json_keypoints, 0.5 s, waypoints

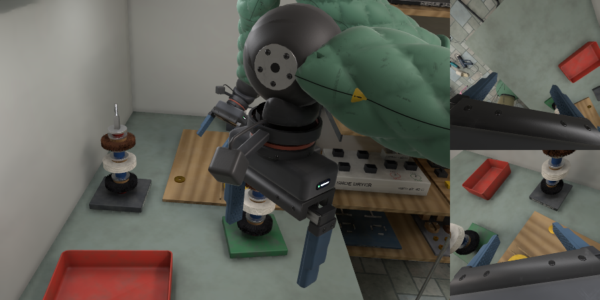R 402 -790 196, 71 6 -71, 9 -100 0, 110. L 825 -125 475, 0 0 -100, 0 -100 0, 110. Base. Camera 1091 112 777, -56 -68 -48, -79 61 6
{"right": {"points": [317.7, -797.3, 281.1, 396.7, -725.4, 196.1, 408.0, -854.9, 196.5]}, "left": {"points": [825.5, -124.9, 595.0, 825.3, -189.6, 474.9, 825.1, -59.6, 475.2]}, "base": [0.0, 0.0, 0.000]}

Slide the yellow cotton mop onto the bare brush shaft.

{"right": {"points": [240.2, -745.4, 193.4, 318.7, -672.9, 108.5, 330.4, -802.4, 108.4]}, "left": {"points": [825.4, -125.1, 594.9, 825.3, -189.9, 474.8, 825.2, -59.9, 475.0]}}
